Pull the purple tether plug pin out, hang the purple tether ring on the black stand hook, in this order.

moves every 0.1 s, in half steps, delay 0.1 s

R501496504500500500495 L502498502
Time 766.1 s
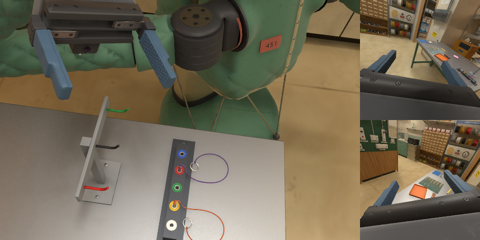C559 R490573305544507410419460457110e384658387 L683590310448507415415496552110e744681431

R501498504502506498500
R501502506505514495493
R502508509508522490500
R500510508511528488492 L499496504
R500512508513530487500
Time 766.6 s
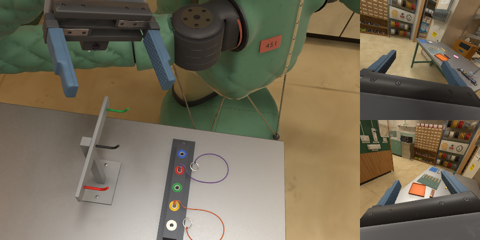C559 R490574306533510406412467466090e384654387 L683590310448507415415495552110e744681431

R502512509515530487492
R504512511515532487500
R504514511513532487491
R504516511513532487500 L501498504
R504516511513532487495
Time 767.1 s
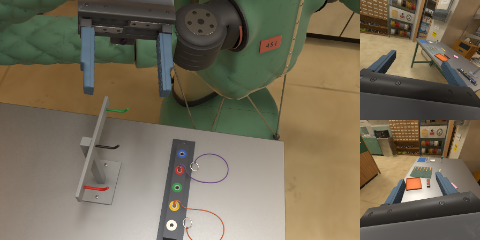C559 R491579308506520402402482490073e386640384 L683590310448507415415495552110e744681431

R506518511515532487500
R507520514515530487496
R509520514513530487500e522408523
R509522514513530487495e528388561
R512524513515532487500e534378569
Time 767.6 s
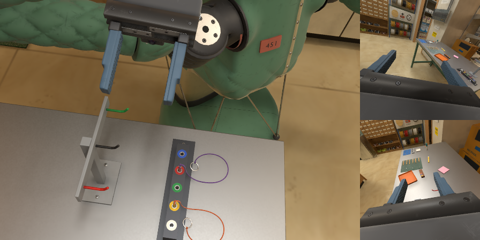C559 R493585310481533408402495518059e390619386 L683590310448507415415495552110e744681431

R513526515515532487495e542390542
R516530512513530487500
R518536510513532487495
R520536513515530487500
R521534515515530487494
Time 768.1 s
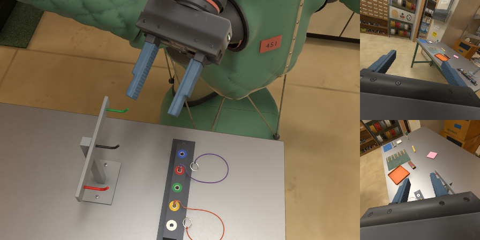C559 R497594313460548422412502547049e401592397 L683590310448507415415495552110e744681431

R521534515515530487500
R523536515513532487495
R523536515513532487500
R524534513515530487495
R522536513516530485500
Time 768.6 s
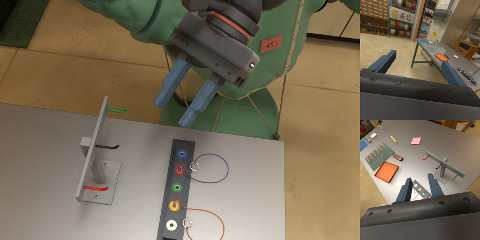C559 R504604316447563443430505571033e414572395 L683590310448507415415495552110e744681431

R523536515514530485494
R523536515513532487500
R525534516513532487497
R524530513513528487500
R518526512511522488500e529484463
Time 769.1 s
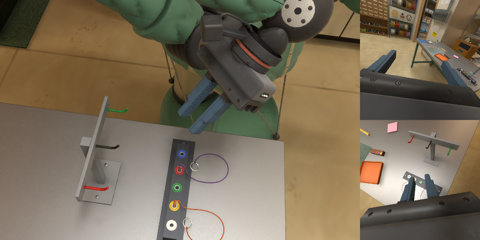C559 R510615320443576469454502589024e427560391 L683590310448507415415495552110e744681431

R510516508508514493500e513496460
R503506505503506497500e508500471
hold
R500496502500500500500
R500496502
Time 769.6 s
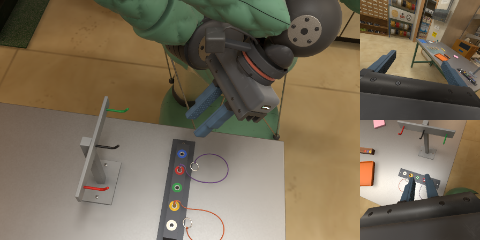C559 R512618321444580477462500593024e429559386 L683590310448507415415495552110e744681431

R500502502 L500502502
R500514502e508512492 L500514502e499522496
R500530502e508530492 L500530502e499538496
R500542502e508540492 L500544500e498550498
R500550502e508538490 L500548502e498554502
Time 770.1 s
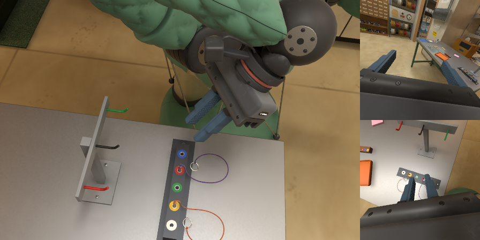C559 R513623321444580477462500593024e429562386 L683595310448507415415495552110e744685431

R500546502e508536490 L499544504e498550502
R500536502e508536492 L499536504e498544498
R500536502e508538492 L500536502e498544498
R500540502e508538492 L500538502e498546498
R500542502e508538492 L500540502e498548498
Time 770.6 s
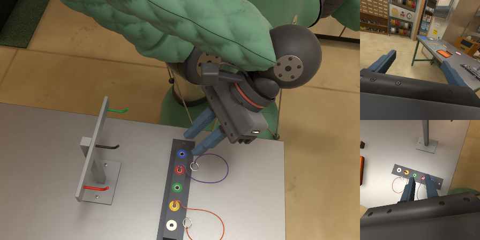C559 R513636321444580477462500593024e429574386 L683607310448507415415496552110e744697431

R500534502e508536493 L500536502e498544498
R499524504e507536495 L500526502e499536494
R499510504e507520495 L500510502
hold
R500498502
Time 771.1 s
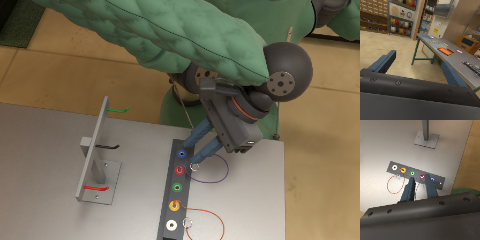C559 R513643321444580477462500593024e429584386 L683614310448507415415495552110e744706430

hold
L500500502
R500500502
R496508501
R490518498
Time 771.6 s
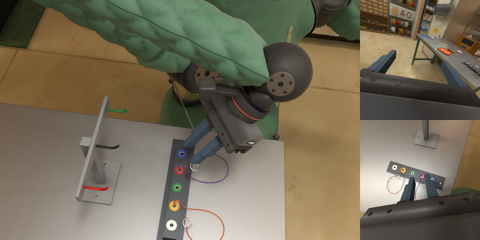C559 R512643321444580477462500593024e429583386 L683615310448507415415495552110e744706431

R488524497
R486528499
R486528499
R486528497
R488526497
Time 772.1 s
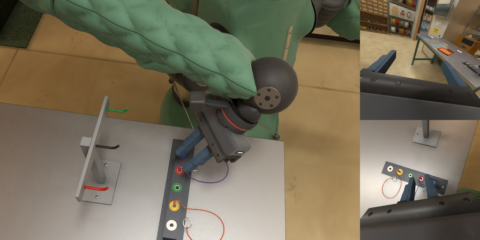C559 R509651320444580477462500593024e427587384 L683615310448507415415495552110e744706431

R490524500
R494512501
R498502502
hold
R500498502500500500476
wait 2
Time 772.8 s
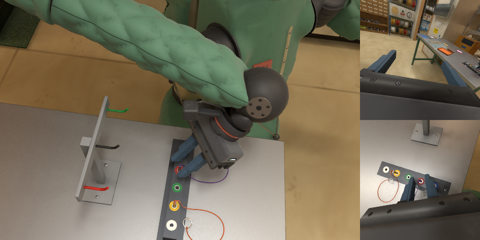C559 R507655319444580477462500593024e425589383 L683615310448507415415495552110e744706431

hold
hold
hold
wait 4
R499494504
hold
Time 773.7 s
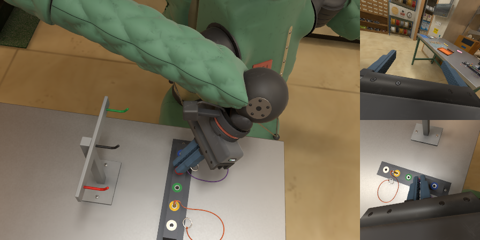C559 R507655319444580477462500593004e425589383 L683615310448507415415495552110e744706431

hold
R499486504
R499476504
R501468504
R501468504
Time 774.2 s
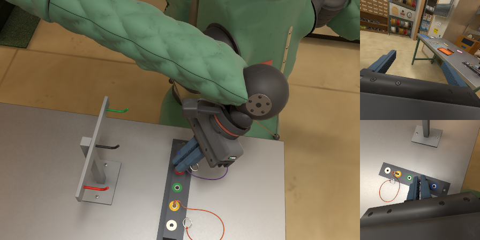C559 R507653319444580477462500593006e424589384 L683615310448507415415495552110e744706431

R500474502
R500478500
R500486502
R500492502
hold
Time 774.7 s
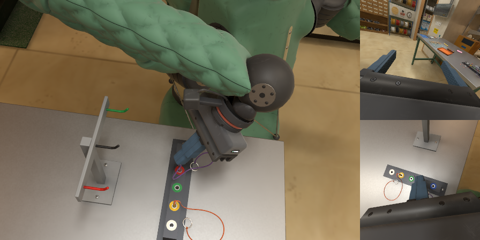C559 R507648319444580477462500593000e425588386 L683615310448507415415495552110e744706431

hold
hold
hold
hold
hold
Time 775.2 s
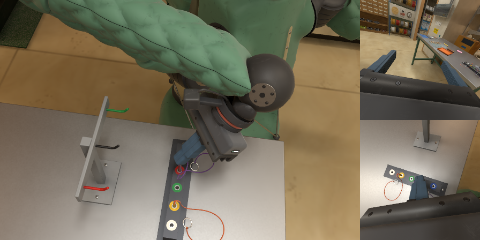C559 R507648319444580477462500593000e425588386 L683615310448507415415495552110e744706431

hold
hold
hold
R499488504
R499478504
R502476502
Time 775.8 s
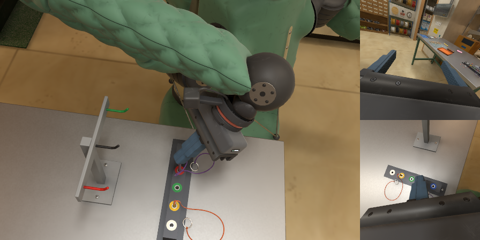C559 R507646319444580477462500593000e425588387 L683615310448507415415495552110e744706431

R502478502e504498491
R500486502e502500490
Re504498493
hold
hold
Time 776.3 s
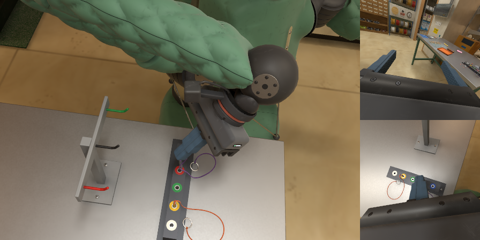C559 R507643319444580477462500593000e425588387 L683615310448507415415495552110e744706431

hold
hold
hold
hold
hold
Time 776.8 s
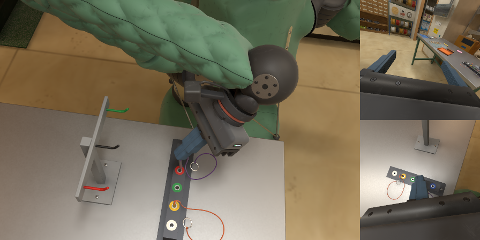C559 R507643319444580477462500593000e425588387 L683615310448507415415495552110e744706431

hold
hold
R484496499
R462498494
R435506490
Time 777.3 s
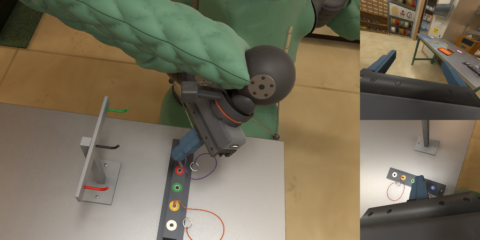C559 R505643319444580477462500593000e424589387 L683615310448507415415495552110e744706431

R419516488
R432528491
R456536495e479522514
R480530498e499498512
R495518503e502496498
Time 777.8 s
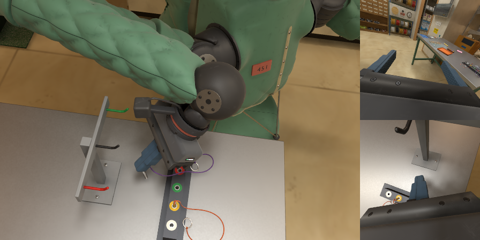C559 R489650316444580478462500593000e411602392 L683615310448507415415496552110e744706431

R507508506e507494487
R516504510e514486485
R526506514e518478481
R530510515
R528516514
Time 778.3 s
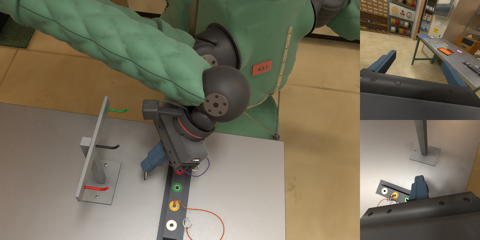C559 R493654318444580477462500593000e413600392 L683615310448507415415495552110e744706430

R524522513
R516524510
R513520507500500498520
hold
hold
